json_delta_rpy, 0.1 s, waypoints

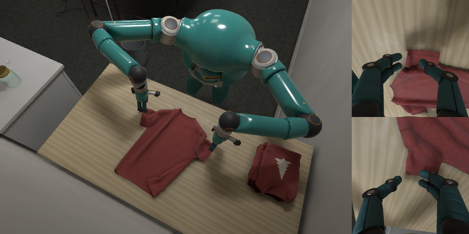R 429 -210 71, 1 1 -100, 95 32 1, 35, tips 0 -27 146, 12 26 147, -12 25 147. L 466 179 73, -1 -1 -100, 98 -19 0, 35, tips 0 27 146, 12 -26 147, -12 -26 147. Base. Camera 823 135 950, -41 -18 -90, -43 90 1

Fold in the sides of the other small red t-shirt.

{"right": {"position": {"x": 0.2, "y": 2.5, "z": -8.4}, "rotation": {"roll": -0.1, "pitch": 0.8, "yaw": -6.5}, "grip": 0.27, "thumb": {"thumb_x": 0.0, "thumb_y": 1.0, "thumb_z": 0.0}, "index": {"index_x": 0.0, "index_y": -1.0, "index_z": 0.0}, "middle": {"middle_x": 0.0, "middle_y": -0.4, "middle_z": -0.2}}, "left": {"position": {"x": 0.1, "y": -3.0, "z": -7.9}, "rotation": {"roll": -1.3, "pitch": -0.1, "yaw": 0.4}, "thumb": {"thumb_x": 0.0, "thumb_y": 0.7, "thumb_z": 0.0}, "index": {"index_x": 0.0, "index_y": 0.2, "index_z": 0.0}, "middle": {"middle_x": 0.0, "middle_y": 0.6, "middle_z": 0.0}}, "base": {"forward": -0.1, "left": 0.4, "turn_left": 0.0}}
